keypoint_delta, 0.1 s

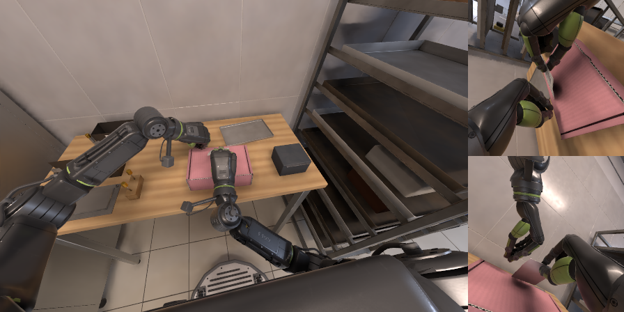R -54 403 366, -8 47 88, -3 -88 47, 0, tips 15 41 124, 17 52 125, 7 45 63, -10 43 56, -22 41 51. L -128 425 421, -12 90 42, -96 0 -27, 0, tips 15 -41 124, 21 -51 126, 4 -50 125, -13 -51 122, -27 -53 109. Base. Head -11 49. Camera 556, 0 75 66, 100 0 0

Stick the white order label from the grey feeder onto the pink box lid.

R499525490500504497500496502t501509497i501490496m500500500r500499500l501500500 L500500500495500498504500500t501497498i499503499m501500500r500500500l500499500 E501500
